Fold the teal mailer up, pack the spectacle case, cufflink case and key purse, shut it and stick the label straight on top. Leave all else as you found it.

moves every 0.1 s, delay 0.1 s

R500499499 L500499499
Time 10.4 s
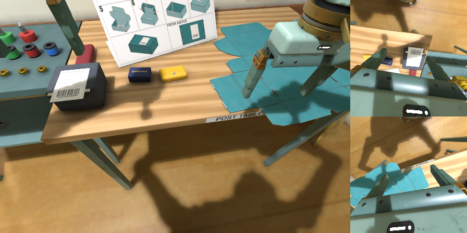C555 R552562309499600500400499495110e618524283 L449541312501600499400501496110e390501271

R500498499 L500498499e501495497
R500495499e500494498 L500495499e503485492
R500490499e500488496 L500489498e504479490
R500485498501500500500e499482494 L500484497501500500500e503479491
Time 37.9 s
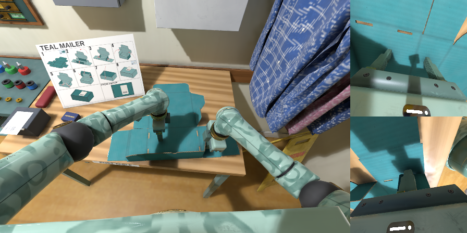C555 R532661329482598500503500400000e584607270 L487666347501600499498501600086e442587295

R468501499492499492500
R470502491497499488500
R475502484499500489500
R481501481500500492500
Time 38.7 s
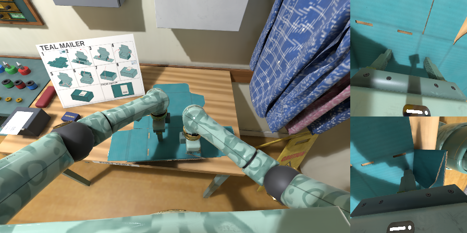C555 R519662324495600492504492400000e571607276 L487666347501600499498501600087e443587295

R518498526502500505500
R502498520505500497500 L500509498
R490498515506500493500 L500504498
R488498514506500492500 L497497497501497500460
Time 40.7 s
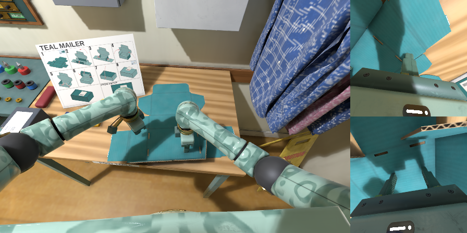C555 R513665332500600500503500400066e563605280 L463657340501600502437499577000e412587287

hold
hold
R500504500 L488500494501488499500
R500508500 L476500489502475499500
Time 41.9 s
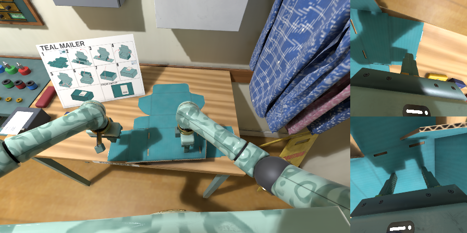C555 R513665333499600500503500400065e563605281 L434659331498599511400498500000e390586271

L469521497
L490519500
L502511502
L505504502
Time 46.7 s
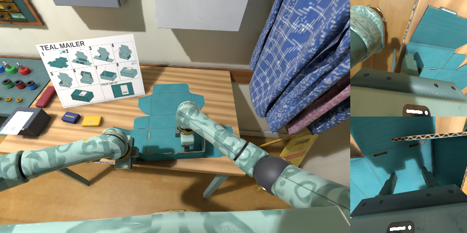C555 R513665333499600500503500400065e563605281 L462663317511598514496486599000e395588274

L523499529488501492500
L529501520486500496500
L532502512487500501500
L532502502491501507500
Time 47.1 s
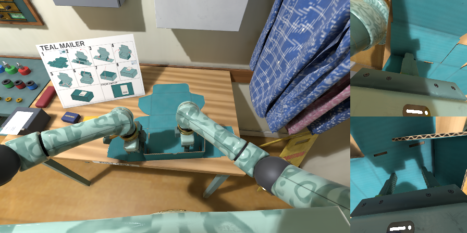C555 R513665333499600500503500400065e563605281 L471663325518598498496502600000e403588282

L530502494495501511500
L526502486498500510500
L521502483500500508500
L511501488
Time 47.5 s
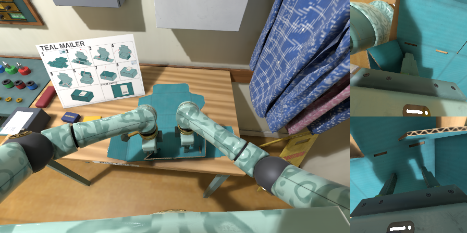C555 R513665333499600500503500400065e563605281 L484664320504600492497508600000e420589290

L501500498500500500500
L485500512499500494500
L473499524500498491500
L480499531503489497500
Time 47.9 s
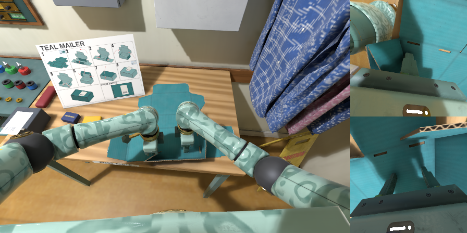C555 R513665333499600500503500400065e563605281 L479663324509599492496508600000e416589289

L495498532506478506500
L499498530506472509500
L492498527505470507500e510493510
L482498524504469503500
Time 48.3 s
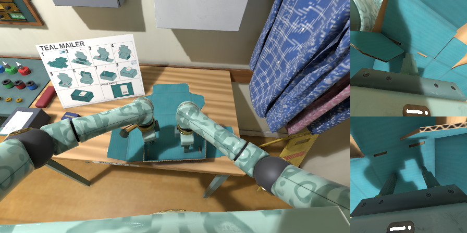C555 R513665333499600500503500400065e563605281 L476662336502600501461500592000e420586292

L476497523503469501500
L474498522503469500500
L474498522504469500500
L474499521504468500500
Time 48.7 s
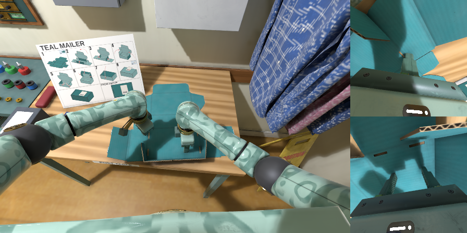C555 R513665333499600500503500400065e563605281 L466661345499600506424495565000e418585292

L476500519503471500500
L485501512502482500500
L494501505501493500500
hold
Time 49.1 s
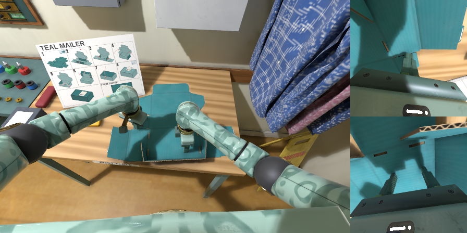C555 R513665333499600500503500400065e563605281 L460661350497600508409494541000e417584292

hold
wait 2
L500501502
hold
hold
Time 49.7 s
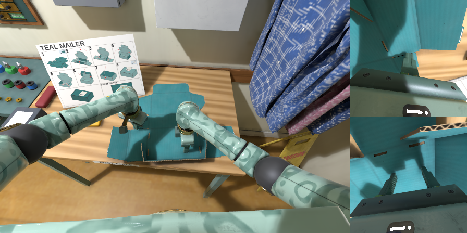C555 R513665333499600500503500400065e563605281 L460662350497600508409494541000e417584292

hold
L489502509501488500500
L478503517503475500500
L473503520504468499500
L475504518503470499500
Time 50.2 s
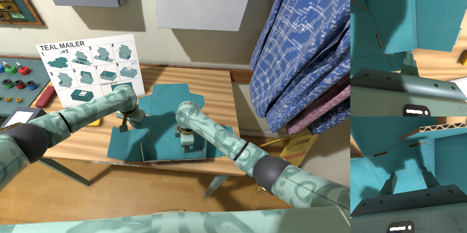C555 R513665333499600500503500400065e563605281 L454662354495599510402493519000e417584293

L485510512502481500500
L497515505
L503511501
L505504501
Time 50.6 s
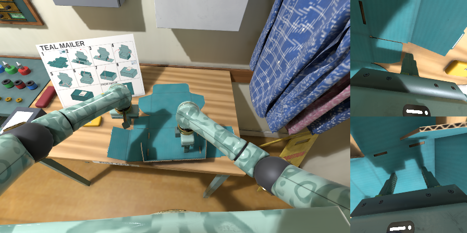C555 R513665333499600500503500400065e563605281 L449666358493599510400493496000e420585293

L510501502
L514501502
L511498501500500499500
L508495501500500497500
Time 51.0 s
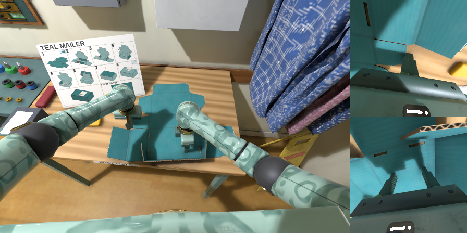C555 R513665333500600500503500400065e563605281 L452666358492599510400493496000e423585294

R500509499 L508493501500501492500
L508492500500501487500
L508491500500501483500
L509490500501501482500
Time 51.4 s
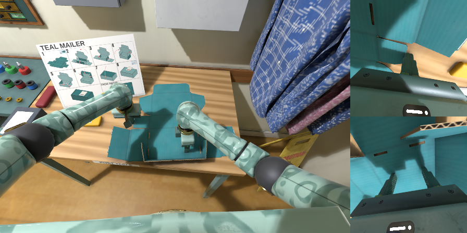C555 R513665333499600500503500400066e564605280 L453664358501599511400501496000e419585293

L511488500500500488500
L513486500500500495500e494495501
L516486500e498494504
L519487500
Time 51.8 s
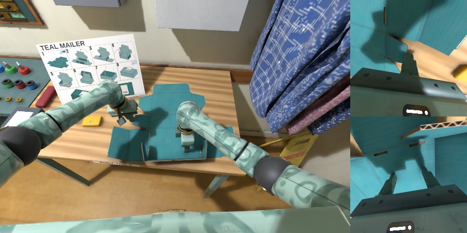C555 R513665333500600500503500400066e564605281 L455658359516598512401516496000e413583291

L522489500
L525491500499501499500
L523492502500505504500
L523493503501509509500
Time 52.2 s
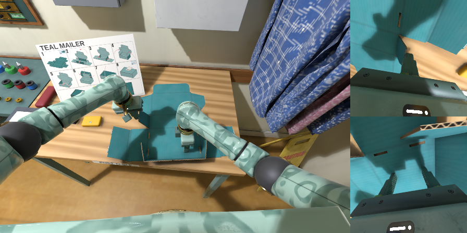C555 R513665333499600500503500400066e563605281 L462653358516598511401517497000e414582293

L525496504501511512500
L527499504500512513500
L527505503500513509500
L525510503500513504500
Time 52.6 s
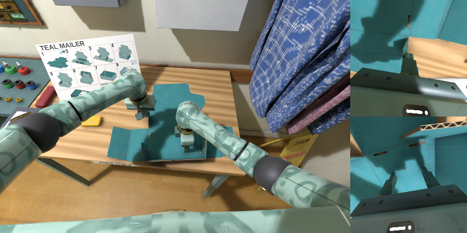C555 R513665333499600500503500400066e563605280 L474651359501599511401500514000e430580299

L521515503500512502500
L518518502500511501500
L514519502
L509518501500502500500
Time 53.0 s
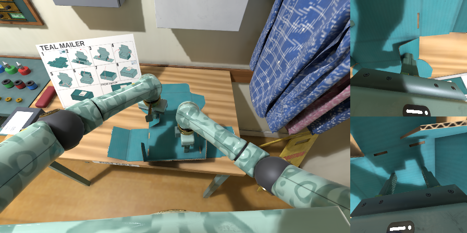C555 R513665333499600500503500400066e563605280 L482657360500599511404497529000e439581299

L505511501
L500501500500499500500
L492481500500491499500
L484464500500483498540
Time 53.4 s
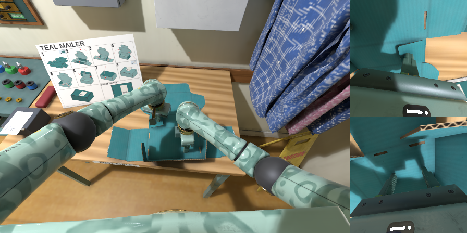C555 R513665333499600500503500400066e563605280 L484660360500599511404497529000e441582299

L473460504500479497540e460488504
L467470509500479497535e467487503
L472499511499485498500e487495501
L482525510499492499500
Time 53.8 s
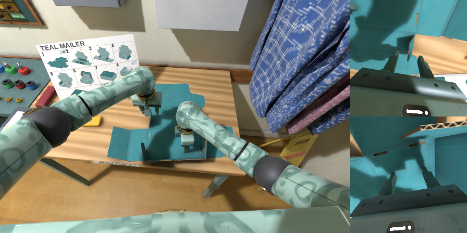C555 R513665333499600500503500400066e563605281 L474647362500599511400500504050e429578300

L494529506
L503518503500499500460
L505508502500500500460
L503503501500500500460
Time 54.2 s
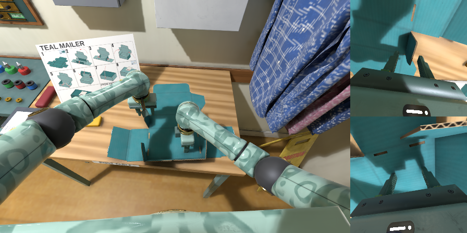C555 R513665333499600500503500400066e563605281 L471656364500599510400501496027e434580300

L500501501501500500489
hold
L498501501
hold
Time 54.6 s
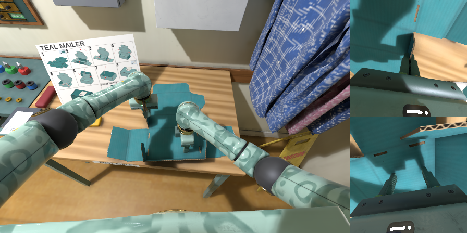C555 R513665333499600500503500400066e563605281 L472656364501599511400501496002e434580300

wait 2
L498500500
L499497496501500501500
L499493491502500501500
L500490486502501501500
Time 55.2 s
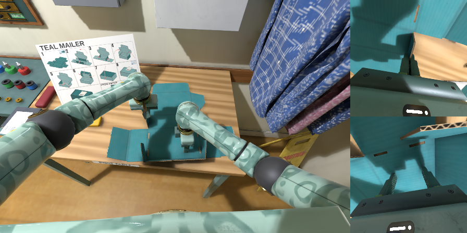C555 R513665332499600500504500400066e563605280 L471655362500599514400501495003e430581298

L501489484501501500500
L502490483500501500500
L502492482500502500500
L503494481500502500500
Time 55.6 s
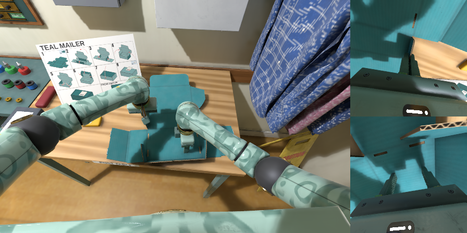C555 R513665332499600500505500400066e564605280 L471652357499598518400500494003e424582296

L503496480500502500500
L504498480500503500500
L504500480500503500500
L504503479500502500500
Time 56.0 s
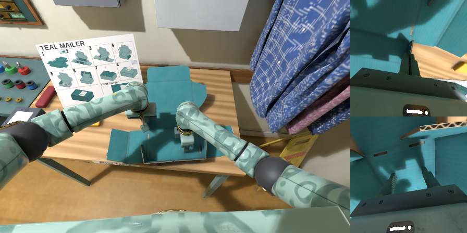C555 R513665332499600500505500400066e564605280 L471651350499597522400501495003e416584292

L504506479500502500500
L503509480500502500500
L503512480
L503514481499502501500
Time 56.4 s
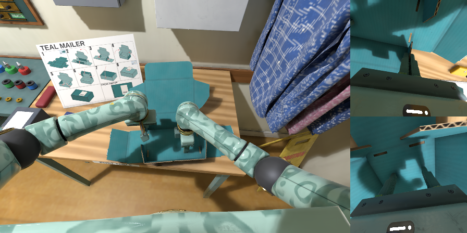C555 R513665332499600500505500400066e564605281 L472652344500596526400501495003e413585290

R503505501 L503516483499502501500
R503484501 L503514489
R505460501500502499522 L502510494498502500500
R512444502
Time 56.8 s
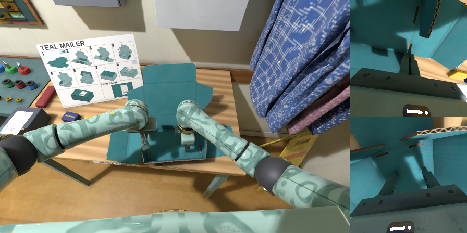C555 R514657332499600500504500400070e565605280 L472654339499596528400501495003e411588287

R524446503499501500539
R538460504497501500500
R545475504495501499500
R533487503
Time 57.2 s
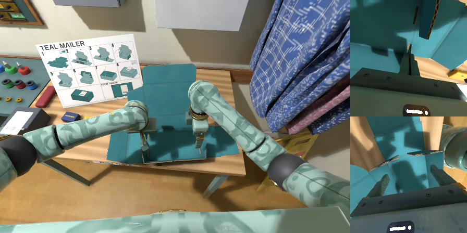C555 R528640333500600498503498400109e575602282 L472654339499596528400501495002e411588287

hold
hold
hold
hold
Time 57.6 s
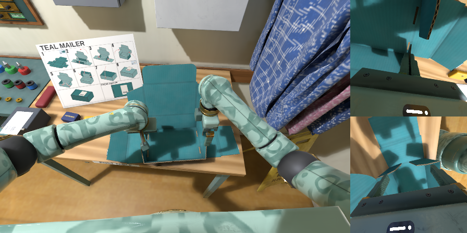C555 R531639333500600496503496400109e577602283 L472655339500596528400501496002e411588287

hold
R501500501
R501500502
hold
hold
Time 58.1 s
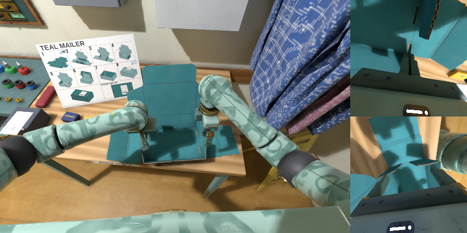C555 R531639333500600496503496400109e577601283 L472655339500596528400501495002e411588287

hold
L502509496
L502512494
L502514492
L502514493
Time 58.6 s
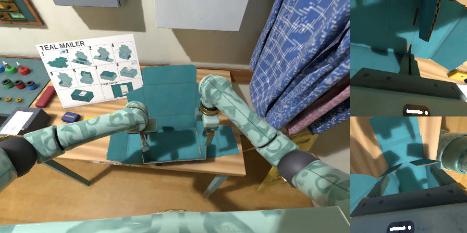C555 R531638333500600496503496400109e577601283 L472655339499596528400501495003e411588286

L502512495
hold
hold
hold
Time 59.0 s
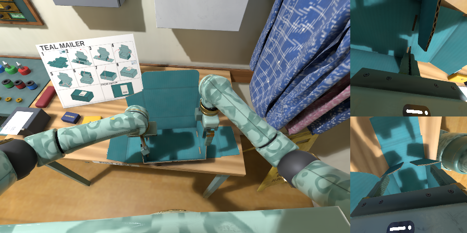C555 R531639333500600496503496400109e577601283 L472657337500596528400501496003e411589285

R500508501500498500500 L501506500498501500500
R500516502501497500500
R500518501501497501500
R500514501
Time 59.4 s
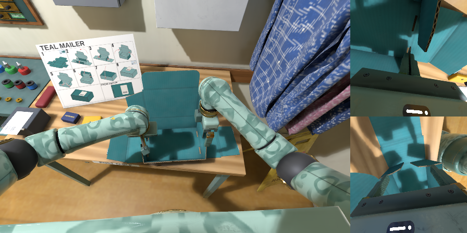C555 R531643334500600497506497400109e576603281 L472657337500596528400501496002e411589285

R500511501
R499509502501500499491
R499510503
R499510503503501500489
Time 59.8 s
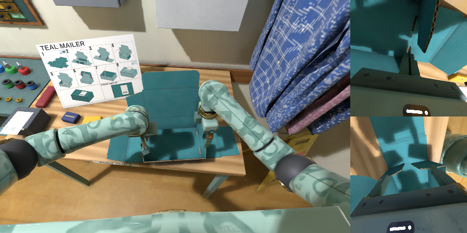C555 R531645335500600497507497400099e575603282 L472657337500596528400501496002e411589285

hold
hold
hold
L500500501500500500500
hold
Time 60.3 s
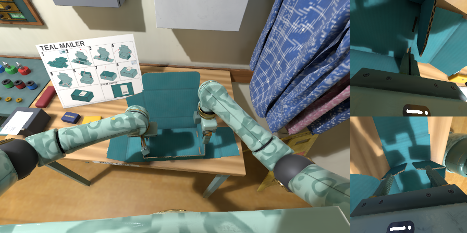C555 R531645336500600499506499400087e575603281 L472658337500596528400501496002e411589285

hold
hold
L500500500500500500500
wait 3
L500500500500500500540
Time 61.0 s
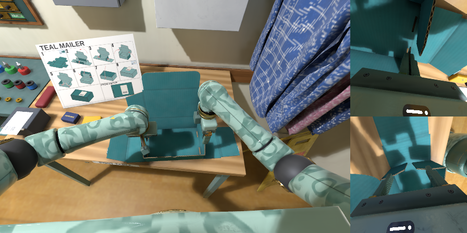C555 R531645336500600499506499400087e575603281 L472658336500596527400501496002e411589285

L500500500500500500540
L500500500500500500531
hold
L500494500
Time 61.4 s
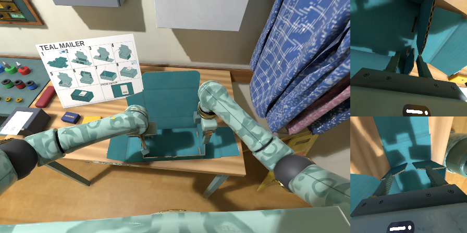C555 R531645336500600500506500400087e575603281 L472658336500596527400501496044e411589285

L500474499502500501500
L494456498503500501522
L475459494504499500500
L455473492504499500500
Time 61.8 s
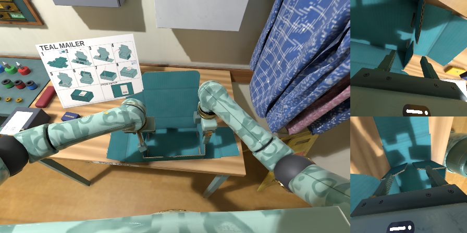C555 R530645336500600500506500400087e575603281 L468644335499595530400501496066e404585285

L442488491505499501500
L437499492504499501500
L437508493504499500500
L438512495504500500500e463480465
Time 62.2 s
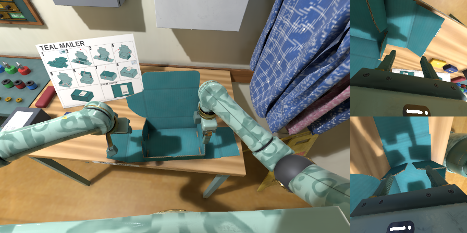C555 R531645336500600500506500400087e575603281 L446642332499593536400501495066e389580275

L439514496504500501500
L442518497504499501500
L460534498
L482542499502500500500
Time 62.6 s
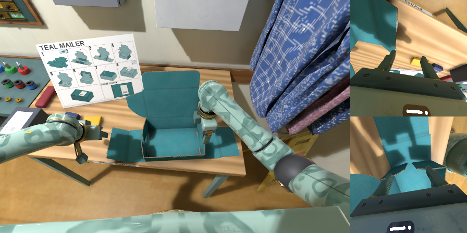C555 R531645336500600500506500400087e576603281 L421652331498591542400501493066e376573260

L512522501
L532494502
L535482503
L531484502
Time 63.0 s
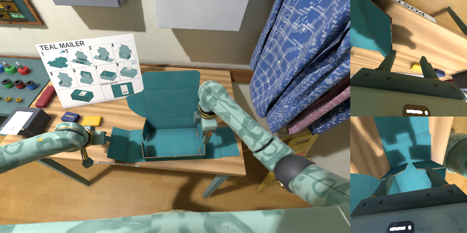C555 R531645336500600500506500400087e576603281 L428654332498590543400500494064e379577262

L532489502
L530489503500500499500e511505514
L528488503500500492500
L525489503501500485500
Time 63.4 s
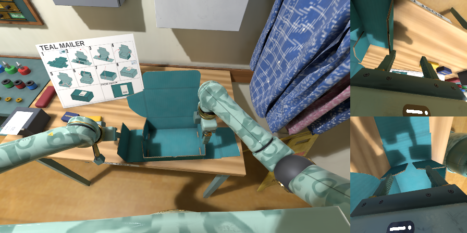C555 R530645336500600500506500400087e575604281 L440649332502590543400505494066e382579266

L525491502501500481500
L527491502501500480500
R500508496498500500500 L531491503501500480500
R499509496498500500496 L530492503501500482500
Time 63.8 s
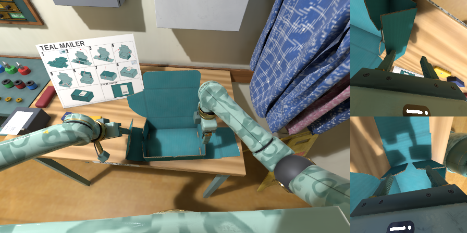C555 R530645336500600500506500400087e575603281 L451645333526586544406532494066e381579265

R498510497 L520496502501500489500
R497511498499500500488
R497512498500500500500
R498510499500500501491
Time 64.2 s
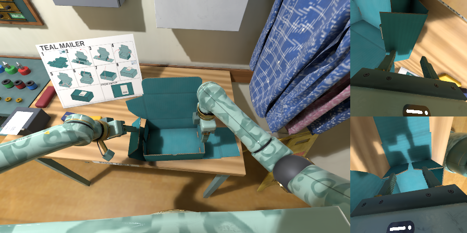C555 R530646336500600501506501400069e575604281 L456643334535582545409541494066e382580265

hold
R500508498499499500500
hold
hold
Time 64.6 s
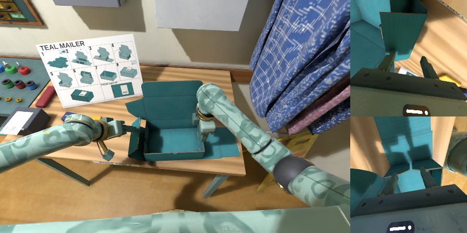C555 R529647336500600502506502400059e575604280 L456643334535582545409541494066e382580264

L503501501500500499500
L518502504500501493500
L534502506501503487500
L538504506501502489500
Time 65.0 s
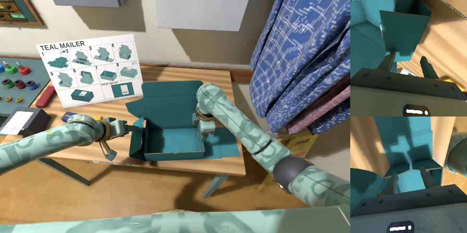C555 R529647336500600502506502400059e575604280 L462644335543579544413550496066e384582265

L536507504
L532510503
L527513503500500502500
L517515502500500508497
